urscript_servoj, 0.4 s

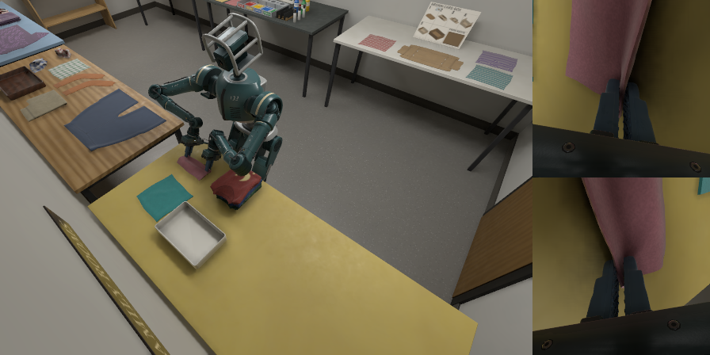R joints 75 49 -114 140 23 -83 14, 355 -164 21, 55 -1 -83, 83 -2 55, 8. L joints 73 15 -108 124 34 -95 25, 350 13 20, 54 -1 -84, -84 0 -54, 7. Torso joints 365. Base. Camera 841 890 1125, -47 -41 -78, -64 76 -2
servoj([1.3122, 0.8522, -1.9851, 2.4348, 0.3969, -1.4489, 0.2504]) # right
rq_move(237) # right
servoj([1.2752, 0.2649, -1.8819, 2.1692, 0.5854, -1.6617, 0.4298]) # left
rq_move(240) # left
set_torso([0.365])
set_base([0.000, 0.000, 0.0000])

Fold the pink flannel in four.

servoj([1.3382, 0.8534, -1.9622, 2.4312, 0.4585, -1.4538, 0.2308]) # right
rq_move(243) # right
servoj([1.2929, 0.2737, -1.8509, 2.1683, 0.6287, -1.6642, 0.4108]) # left
rq_move(239) # left
set_base([0.000, 0.000, -0.0001])
